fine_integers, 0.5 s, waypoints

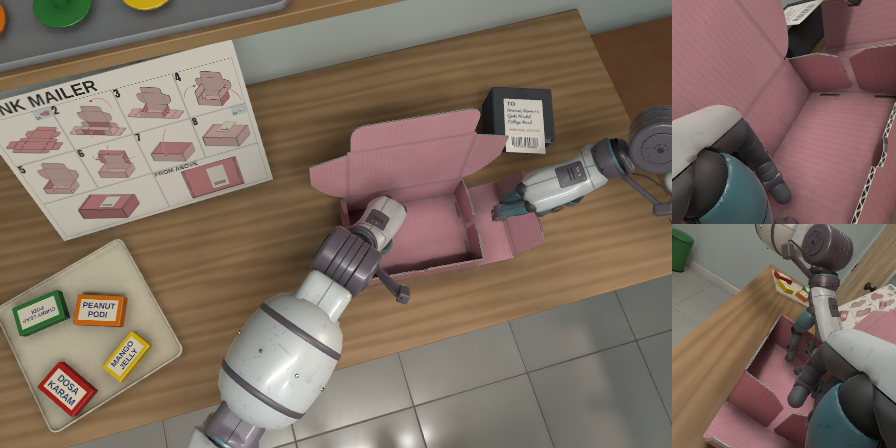R 793 -190 102, 1 16 -99, 10 98 16, 36, tips 24 19 141, 23 96 141, 9 55 93. L 841 54 23, 1 0 -100, -72 70 -1, 4, tips 21 -41 152, 24 -77 154, 9 -54 91. Camera 619 225 1007, 26 -10 -96, -29 -96 2
79285,-18952,10154,-1514,-31268,-2534,3593,2411,1914,14059,2319,9626,14120,882,5468,9285,84088,5411,2266,-12222,28844,-85,428,2114,-4082,15215,2370,-7687,15369,895,-5414,9139

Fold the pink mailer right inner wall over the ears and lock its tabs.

79915,-8377,13372,1795,-31301,1208,3360,2258,2170,13872,2322,9624,14125,884,5434,9246,84037,5678,1035,-12240,28868,-40,2602,2166,-2416,15509,2207,-8614,15561,846,-5458,9240
